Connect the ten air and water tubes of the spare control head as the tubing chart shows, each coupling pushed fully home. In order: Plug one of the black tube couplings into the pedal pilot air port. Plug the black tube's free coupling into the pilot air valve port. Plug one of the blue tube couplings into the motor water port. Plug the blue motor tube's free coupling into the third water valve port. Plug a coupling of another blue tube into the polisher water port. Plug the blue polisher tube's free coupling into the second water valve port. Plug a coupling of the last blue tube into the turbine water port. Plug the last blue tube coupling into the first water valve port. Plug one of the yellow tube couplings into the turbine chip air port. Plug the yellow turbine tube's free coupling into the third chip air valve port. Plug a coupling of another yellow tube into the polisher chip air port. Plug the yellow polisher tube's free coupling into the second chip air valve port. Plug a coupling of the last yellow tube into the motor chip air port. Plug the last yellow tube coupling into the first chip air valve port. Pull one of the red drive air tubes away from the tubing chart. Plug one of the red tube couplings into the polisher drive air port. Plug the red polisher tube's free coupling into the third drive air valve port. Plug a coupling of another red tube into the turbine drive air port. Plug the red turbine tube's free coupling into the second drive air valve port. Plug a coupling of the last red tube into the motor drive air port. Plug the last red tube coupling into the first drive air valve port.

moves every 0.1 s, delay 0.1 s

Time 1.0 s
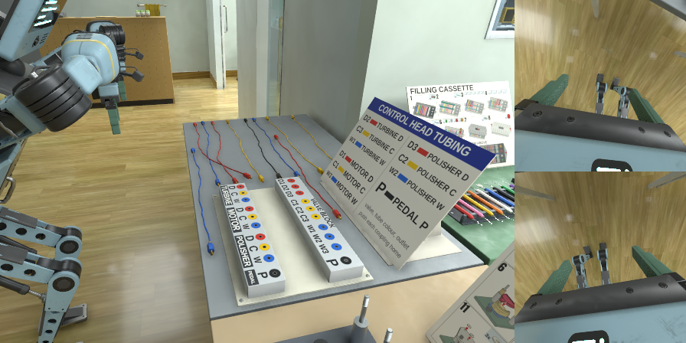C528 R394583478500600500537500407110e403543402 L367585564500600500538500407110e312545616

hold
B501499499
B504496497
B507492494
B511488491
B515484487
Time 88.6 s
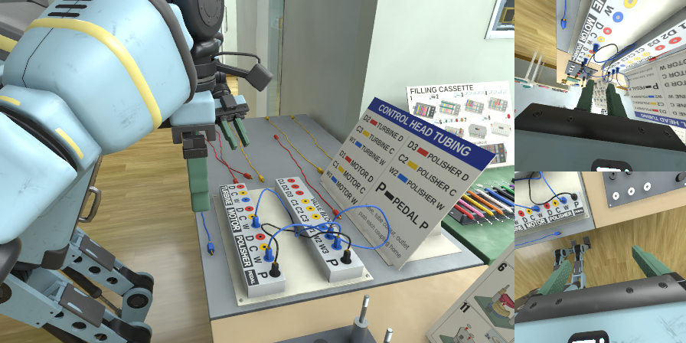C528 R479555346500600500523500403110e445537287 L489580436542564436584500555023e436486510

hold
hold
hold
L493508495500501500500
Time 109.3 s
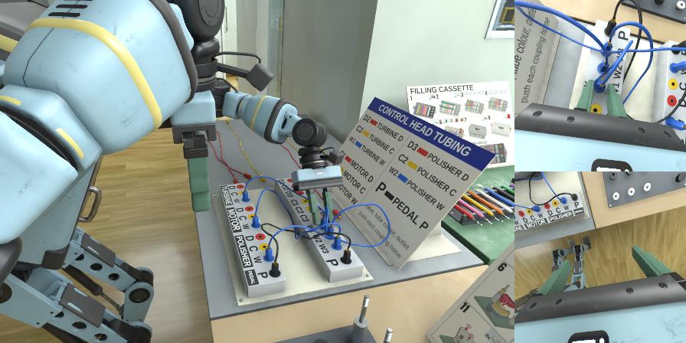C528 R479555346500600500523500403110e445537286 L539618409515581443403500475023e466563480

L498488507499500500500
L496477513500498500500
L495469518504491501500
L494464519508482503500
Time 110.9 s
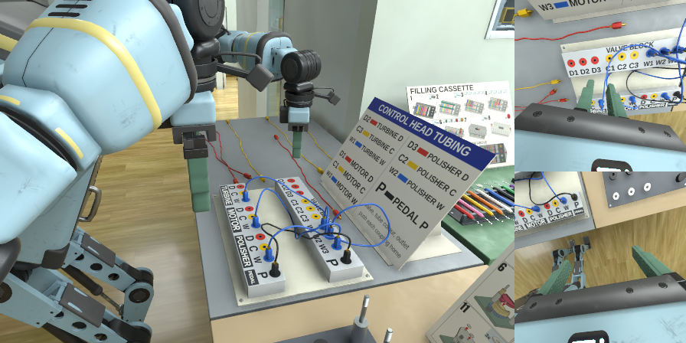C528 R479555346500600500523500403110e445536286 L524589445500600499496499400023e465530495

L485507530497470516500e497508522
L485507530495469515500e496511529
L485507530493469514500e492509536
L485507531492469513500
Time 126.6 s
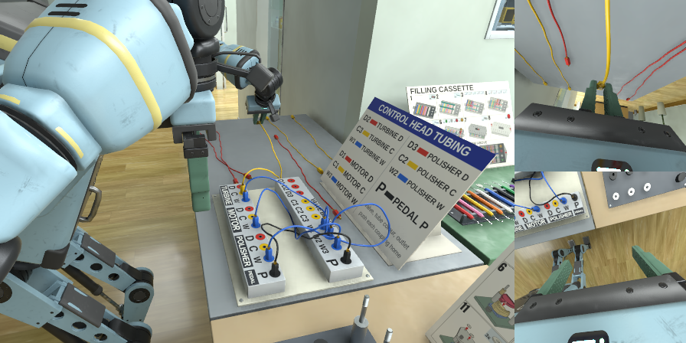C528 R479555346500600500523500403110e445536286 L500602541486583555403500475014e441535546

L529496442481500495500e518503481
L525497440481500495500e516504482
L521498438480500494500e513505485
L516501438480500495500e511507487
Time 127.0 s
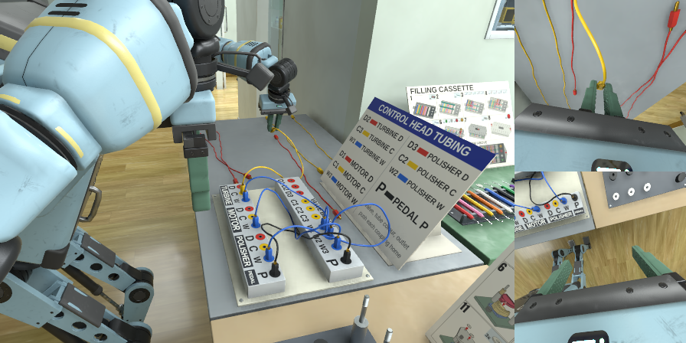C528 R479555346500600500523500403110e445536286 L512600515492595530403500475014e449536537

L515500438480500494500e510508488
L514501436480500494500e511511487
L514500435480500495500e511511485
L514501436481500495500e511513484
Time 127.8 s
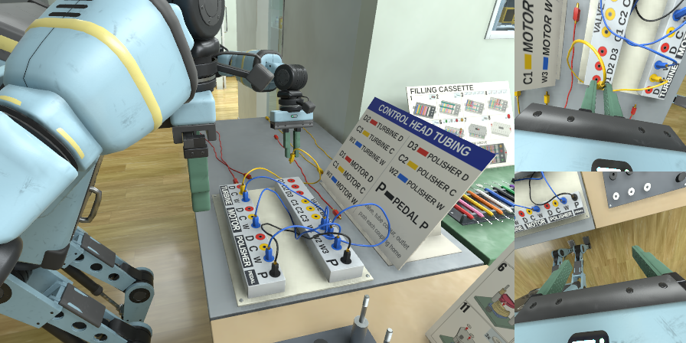C528 R479555346500600500523500403110e445537287 L524600460506596473403499475014e459545523

L516499436483500495500e511516472
L518497436484500495500e512515466
L520495437486499495500e511514461
L519505448489499496500e508515462
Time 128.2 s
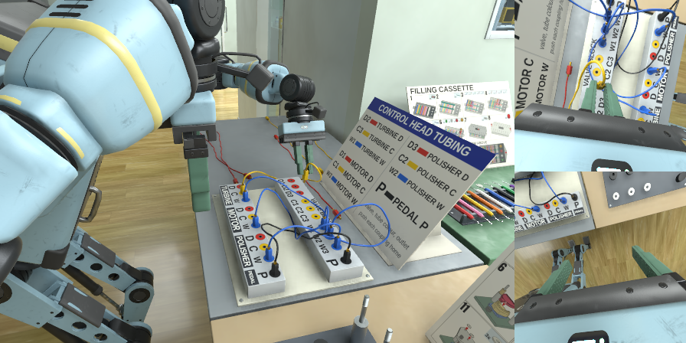C528 R479555346500600500523500403110e445536286 L531599433512587452403499475014e464551510

L514523466493500498500e503520470
L508533483496500499500e501521481
L504531493499500499500
L501520498
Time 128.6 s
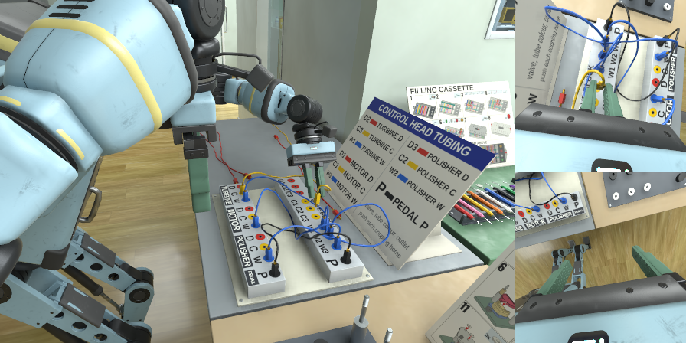C528 R479555346500600500523500403110e445537286 L536608420514581443403499475014e466559496

L500509499
hold
hold
hold
L500503501
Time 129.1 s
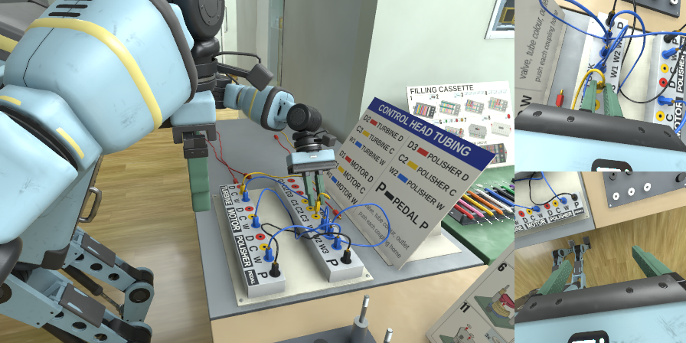C528 R479555346500600500523500403110e445537286 L536612419514581444403500475014e466562495

L500505501499500500500
L500507501
L500507501
L499509500
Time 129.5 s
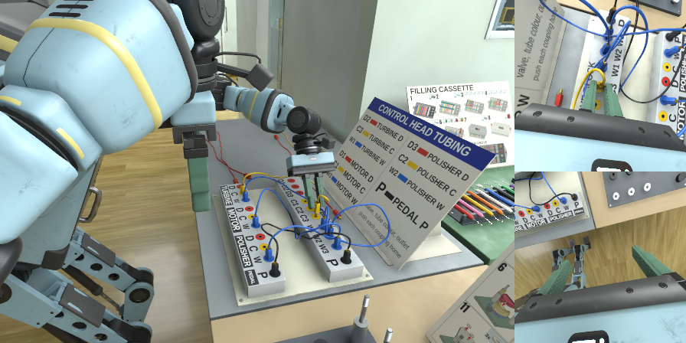C528 R479555346500600500523500403110e445537286 L536614420514581443403500475014e465563495

L499510500
hold
L499506500501500501500
hold
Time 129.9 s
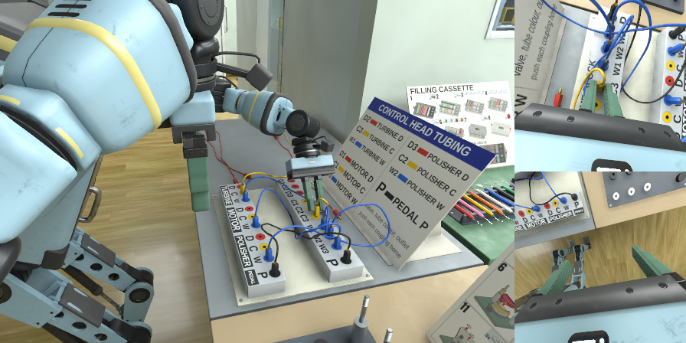C528 R479555346500600500523500403110e445537286 L536616420515581443403500475014e465564495

hold
L498512500502500502500
L498519500
L498519501
L498513501502501502500
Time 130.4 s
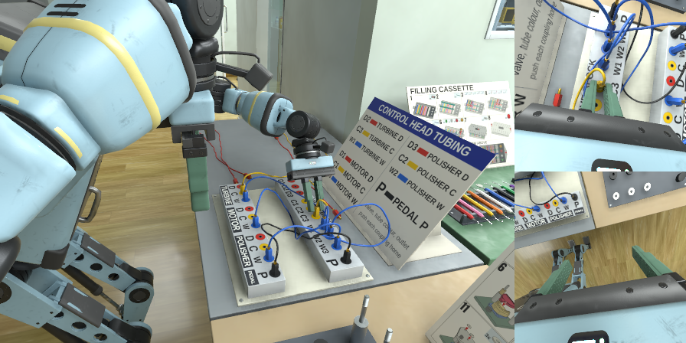C528 R479555346500600500523500403110e445537286 L536617420515581443403500474015e465565494

L499506500502501501500
L499499499500500500500
L499497499
hold
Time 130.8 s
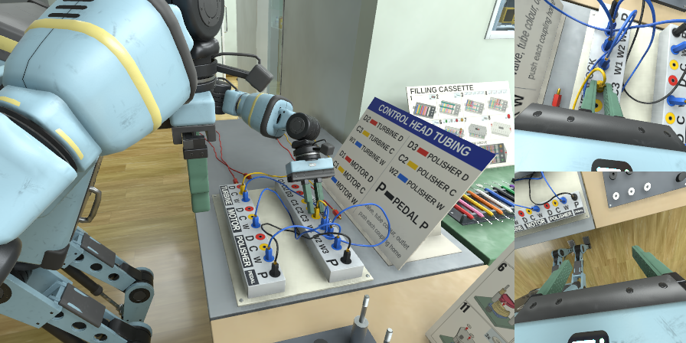C528 R479555346500600500523500403110e445537286 L536618420515581443403500475014e465566495

hold
hold
hold
L500500500500500500500
hold
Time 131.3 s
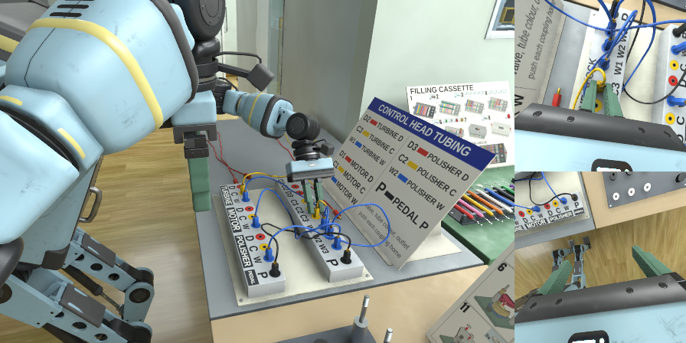C528 R479555346500600500523500403110e445537286 L536618420515581443403500475014e465565495

hold
hold
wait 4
L500500500500500500510
L500500500500500500509
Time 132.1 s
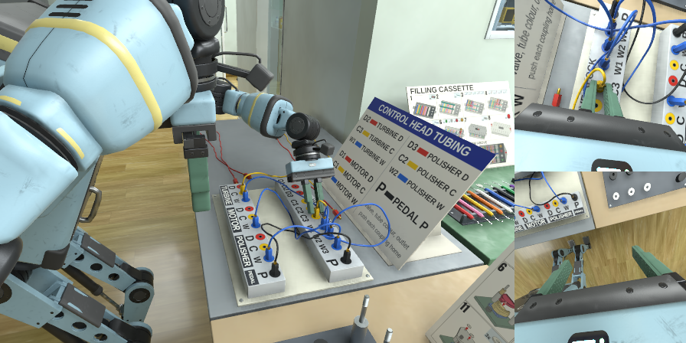C528 R479555346500600500523500403110e445537286 L536618420515581443403500475014e465565494

hold
hold
hold
L500500500e499506499
L500500500499501500500e497511498
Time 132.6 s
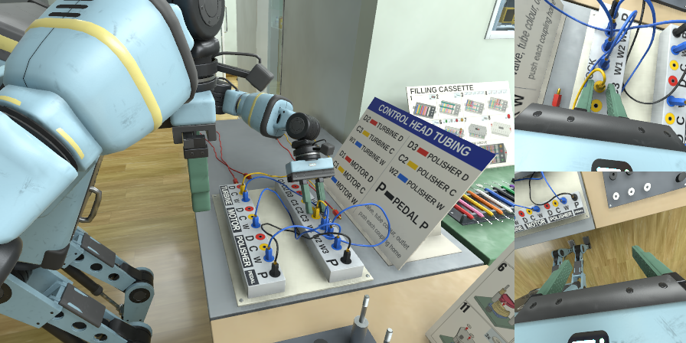C528 R479555346500600500523500403110e445537286 L536617420515581443403500475023e465565494

Le497513497
Le497512497
Le497511497
L498491505
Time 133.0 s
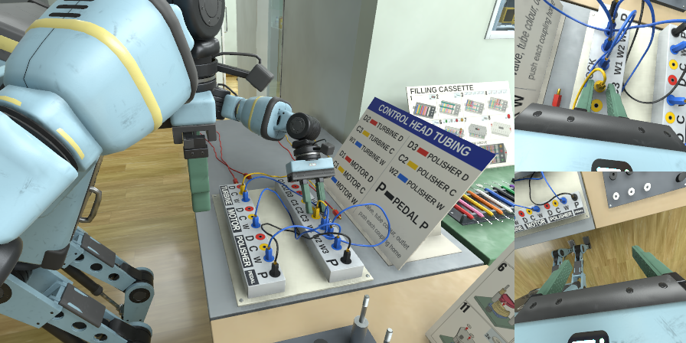C528 R479555346500600500523500403110e445537286 L536618420514581443403500475023e464570493

L496480511500499500500
L495470517503492501500
L494466518506484502500
L494461517508476503500
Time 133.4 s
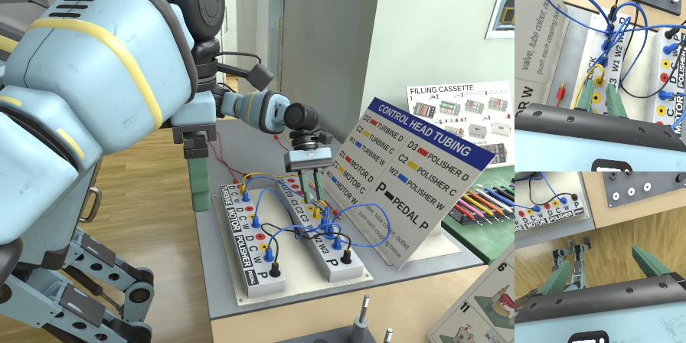C528 R479555346500600500523500403110e445537287 L535610424517582445404500471023e463569499

L493460515509471505500
L490461517510469507500
L487467520509468509500
L485474524508467509500
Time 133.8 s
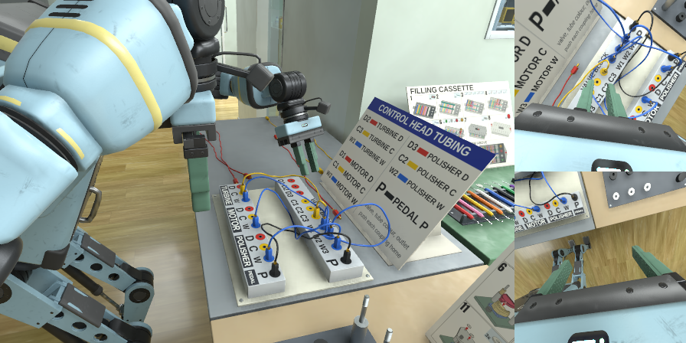C528 R479555346500600500523500403110e445537286 L532594431529589465423500436023e464557507

L482481528507467510500
L481488530506467511500
L481492531504467512500e498482508
L480495530503468513500e497484509
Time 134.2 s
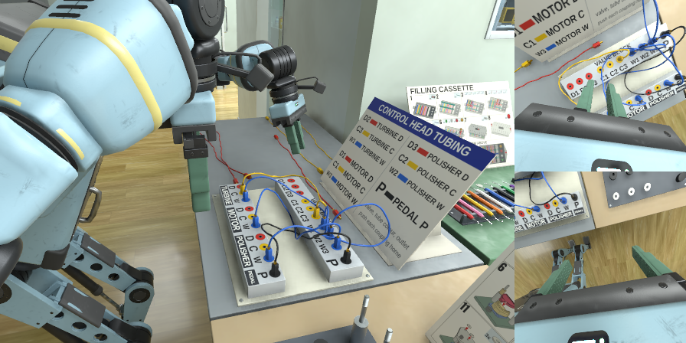C528 R479555346500600500523500403110e445537287 L524585443527596489461500408023e464549509

L480497530502468513500e497492509
L481499529500468512500e496499512
L482499529499468512500
L481499529497467512500
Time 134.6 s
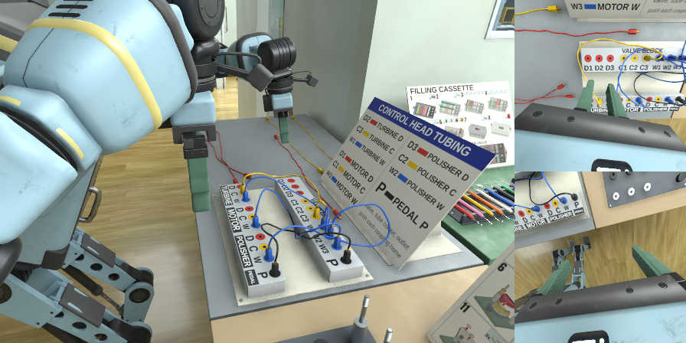C528 R479555346500600500523500403110e445537286 L516583455512599501508500400023e463545514

L481499529496467512500
L482499529495468511500
L482500528494469510500
L481500528492468509500
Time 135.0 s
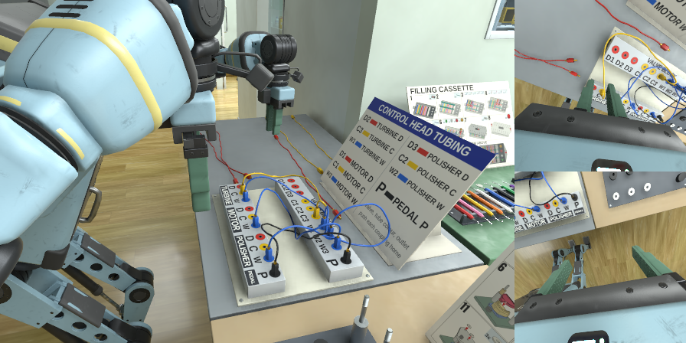C528 R479555346500600500523500403110e445537286 L508583468495600496554500416023e459547523

L482499528491467508500
L482499529490467507500
L481499529490468506500
L481499529489468505500
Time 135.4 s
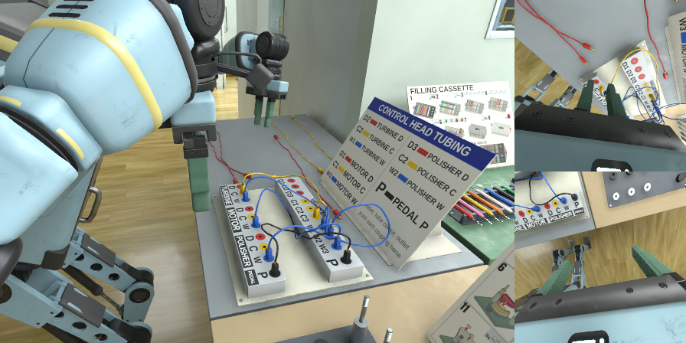C528 R479555346500600500523500403110e445537286 L501582480489597479587499450023e449553537

L481499529488468503500
L481499529488468502500
L481499529488468500500
L481499530488468499500
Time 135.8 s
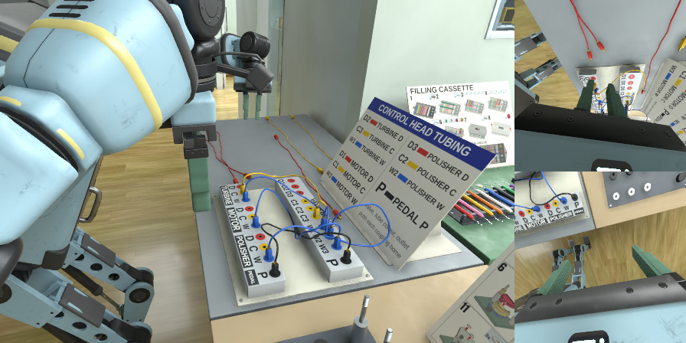C528 R479555346500600500523500403110e445537286 L493582493499591460600499496023e432558553

L480499531489468498500
L479499532489468496500
L479499532489468495500
L478498533490468493500
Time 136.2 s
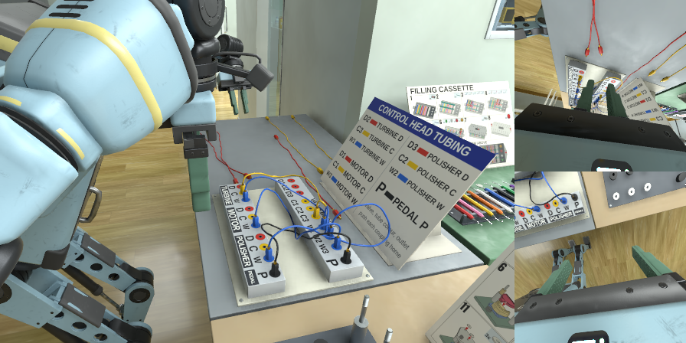C528 R479555346500600500523500403110e445537286 L484581506524583450590500543023e405559566

L478498534491469492500
L477498535493470492500
L478498534494471492500
L482499528495478493500e450470487
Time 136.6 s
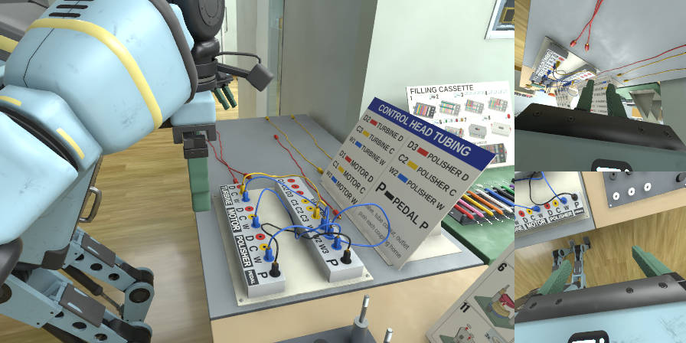C528 R479555346500600500523500403110e445537286 L475581521555572458561500579023e372547568

L487500522497484494500e467473487
L491499516498489496500e479471489
L495501508499494498500e491479493
L499499502500498499500
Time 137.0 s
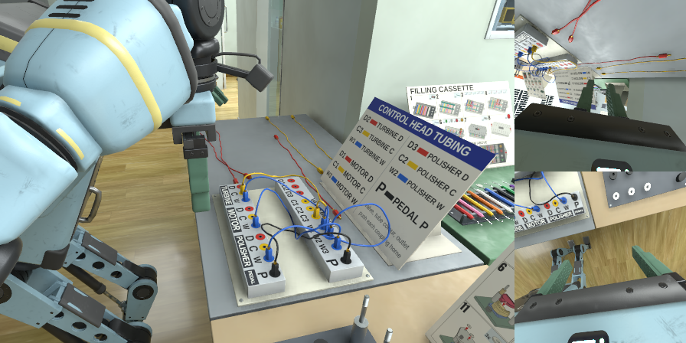C528 R479555346500600500523500403110e445537286 L469581531570565471538500592023e356533563

hold
hold
B500500499
B500503492
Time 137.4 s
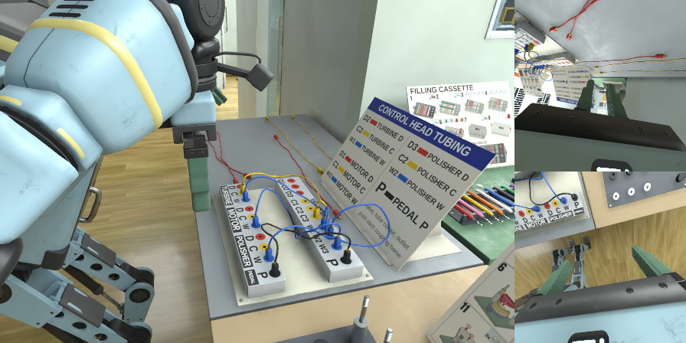C528 R479555346500600500523500403110e445537287 L468580531571564472537500593023e355531563

B501508480
B502513466
B502518453
B503522443
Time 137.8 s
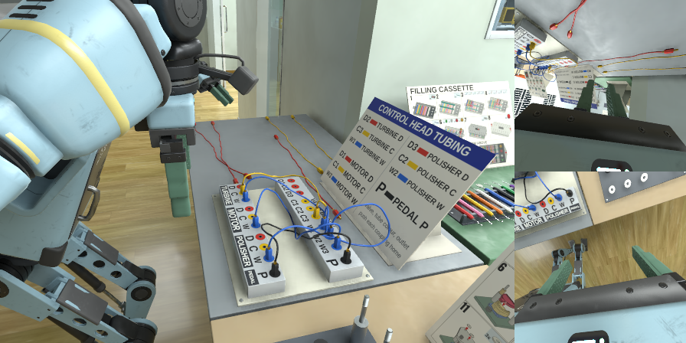C528 R473555343500600500516500401110e438537286 L476580528569564467543500590023e363531567

B504525435
B504527428
B504528424
B504528424
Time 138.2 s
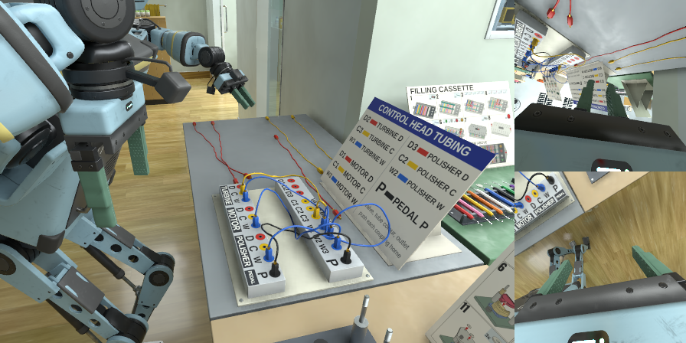C528 R455555338500600500496500400110e410537289 L495580519561564454560500580023e390531579

B505528426
B504526431
B504523438
B503520446
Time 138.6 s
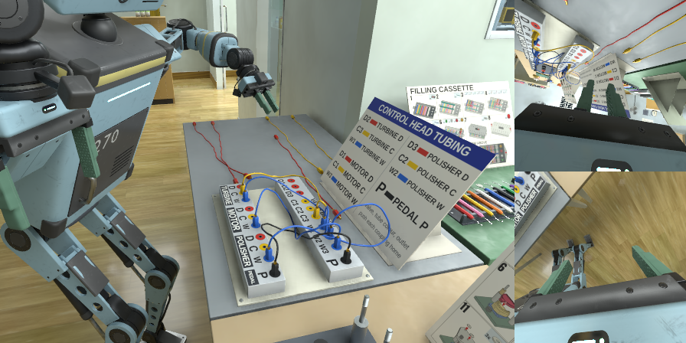C528 R435555337500600500475500403110e380537298 L513580505550564442576500565023e424531586

B502516458
B501511471
B500505484
hold
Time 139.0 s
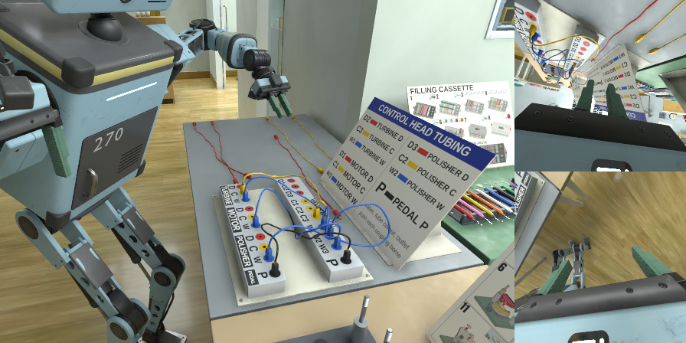C528 R425555338500600500464500407110e364537307 L521580496543564436583500556023e445531586

hold
hold
hold
hold
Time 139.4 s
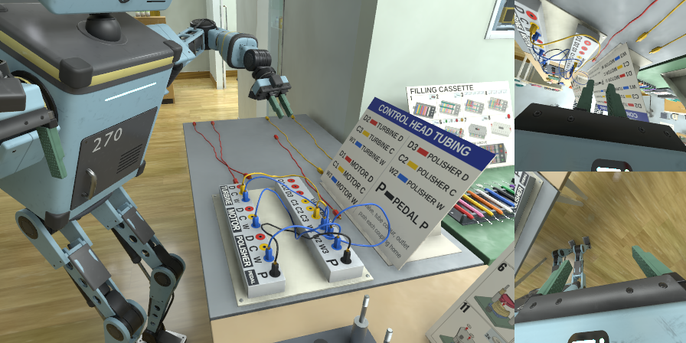C528 R424555337500600500464500407110e362537307 L521580495543564436583500556023e446531586

hold
hold
L506507507
L513516514500502500500
L520525521498505499500
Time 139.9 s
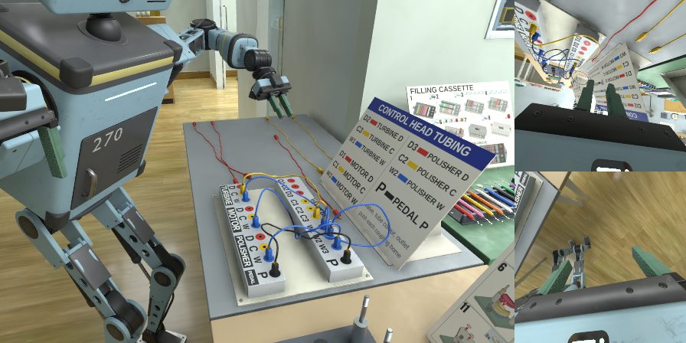C528 R424555337500600500464500407110e362537307 L522581496543564436583500556023e446531586

L526531525497508499500
L529537526497510498500
L531541524497512498500
L530543518497511498500
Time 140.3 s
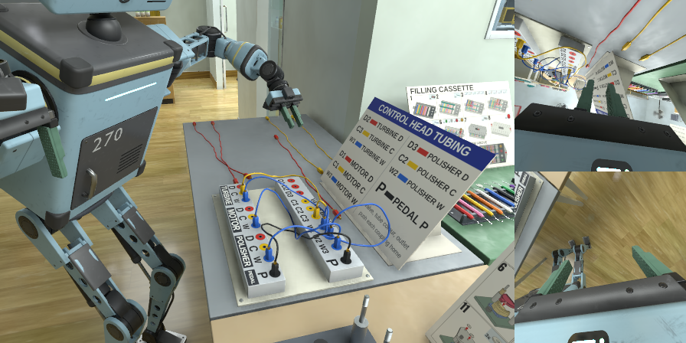C528 R424555337500600500464500407110e362537307 L532594506536562430588501547023e451539585

L529544511497510498500
L524540505498508498500
L518531501499504499500
L511519500
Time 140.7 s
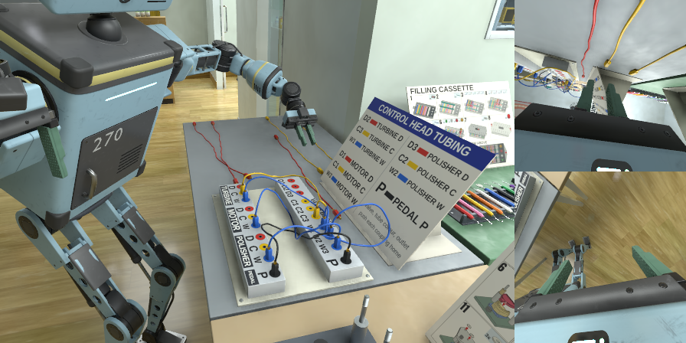C528 R424555337500600500464500407110e362537307 L545612511527558423594501533023e464551580

hold
hold
hold
L504505489500501500500
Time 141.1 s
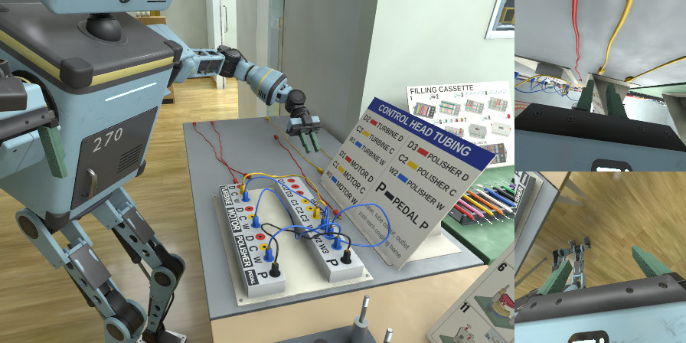C528 R424555337500600500464500407110e362537307 L547617511526557422595500532023e467554578

L508511477
L511516469
L511519469e521513484
L507518478e516510487
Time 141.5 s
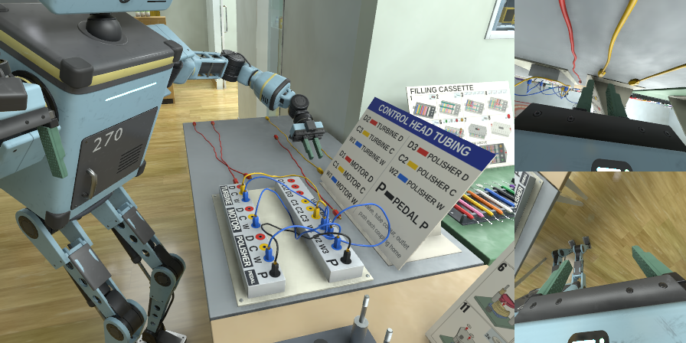C528 R424555337500600500464500407110e362537307 L550621503525557422595500531023e472559575

L504513490
L501511498
L500507499
L500504500
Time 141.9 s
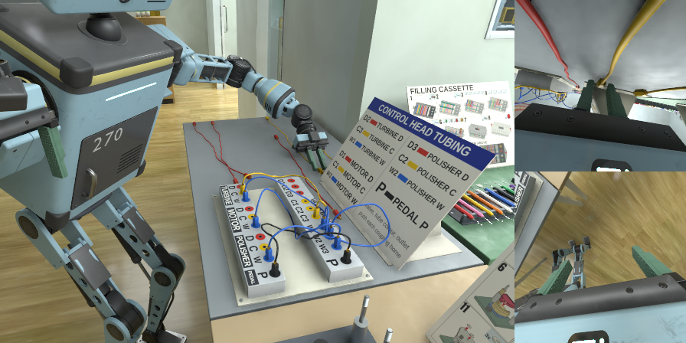C528 R424555337500600500464500407110e362537307 L552628497525557422595500531023e476563571

hold
hold
L500502500501500500477
hold
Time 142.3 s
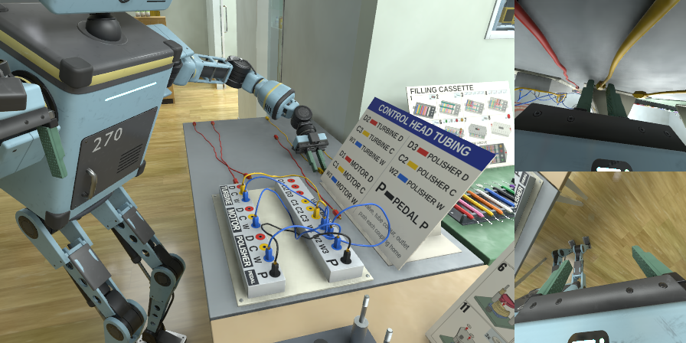C528 R424555337500600500464500407110e362537307 L552628497526557422595500532021e476563571

L499501499500501500500
hold
L498496499
L497485498501501501500
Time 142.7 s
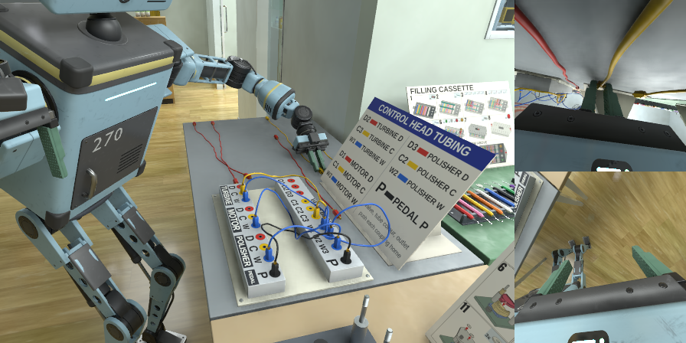C528 R424555337500600500464500407110e362537307 L552628497526557422595500531014e476563571

L497471495503504501500
L495460492507509502500
L493452489510513503500
L490447486513517503500
